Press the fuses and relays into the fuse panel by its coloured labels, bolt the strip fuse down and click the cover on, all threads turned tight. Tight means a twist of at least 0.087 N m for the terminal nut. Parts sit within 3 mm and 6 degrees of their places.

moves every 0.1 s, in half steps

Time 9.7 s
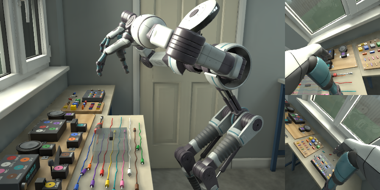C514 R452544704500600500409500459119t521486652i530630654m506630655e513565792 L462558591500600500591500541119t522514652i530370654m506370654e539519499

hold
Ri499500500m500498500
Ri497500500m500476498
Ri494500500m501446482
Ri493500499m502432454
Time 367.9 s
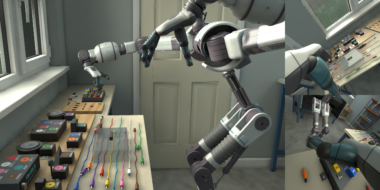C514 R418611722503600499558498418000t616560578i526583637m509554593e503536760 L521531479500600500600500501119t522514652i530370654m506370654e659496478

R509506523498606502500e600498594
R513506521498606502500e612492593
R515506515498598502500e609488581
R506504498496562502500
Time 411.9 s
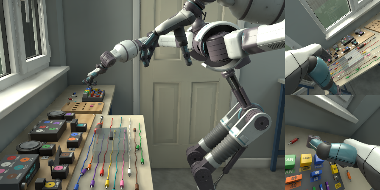C514 R413610719498600499424499565000t616560578i526581637m509554593e522526777 L521530480500600500600500500119t522514652i530370654m506370654e659496478

R499508482504610498500e397514417
R495508482504612496500e396518407
R495506484504600496500e413522414
R499506486506558498500e447516445
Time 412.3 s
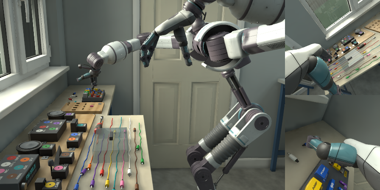C514 R411610717499600501488499599000t616560578i526581637m509554593e503529761 L521530480501600500600499500119t522514652i530370654m506370654e659496478

R501506490
R502506492502502498500
hold
hold
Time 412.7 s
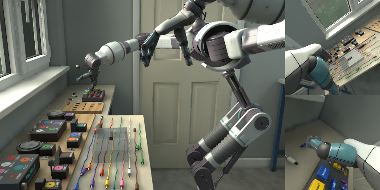C514 R411610717500600503491497600000t616560578i526581637m509554593e500530758 L521530480500600500600500500119t522514652i530370654m506370654e659496478

R500506506
R499504518500492500500
R497504518500454502500
R493500514498412502500e566480566
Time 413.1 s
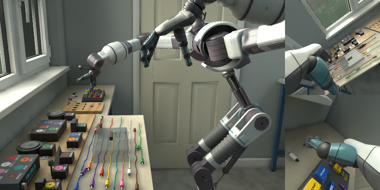C514 R411611720500600503468498595000t616560578i527576636m509554593e504529761 L521531479501600500600499501119t522514652i530370654m506370654e659496478

R495498510498392502500e583476577
R496496506498388504500e593484578
R498498502496394504500
R496496500496400504500e579494555
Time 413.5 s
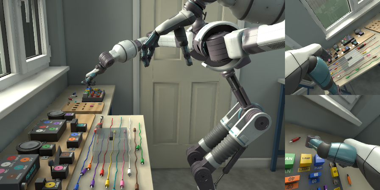C514 R410611721499600501410498543000t616560578i527576636m509554593e521526776 L521530480500600500600500500119t522514652i530370654m506370654e659496478

R496498500496412504500
R496498502496426504500e537484522
R498500502496434502500
R496496500496438502500
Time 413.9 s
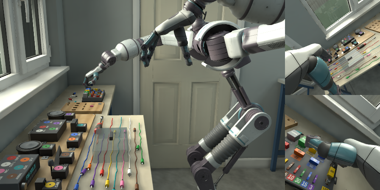C514 R410611720498600500401498489000t616560578i527576636m509554593e529523782 L521530479500600500600500500119t522514652i530370654m506370654e659496478

R498500500496446500500
R496498500498450500500
R496500500498452500500
R496500500498452500500
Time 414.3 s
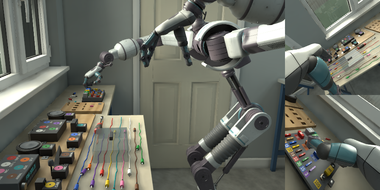C514 R409611720498600498412498453000t616560578i527576636m509554593e530523782 L521530479500600500600500500119t522514652i530370654m506370654e659496478

R504500504498462500500
R515502513
R519502515500506500500
R514502507500530500500
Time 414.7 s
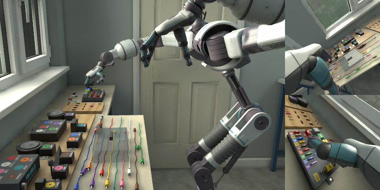C514 R411610721498600497415497447000t616560578i526581637m509554593e532525783 L521530479500600500600500501119t522514652i530370654m506370654e659496478

R510504503500544500500
R508506500500548500500e512502507
R508506498500550500500e508520504
R508506498500558498500e506538502
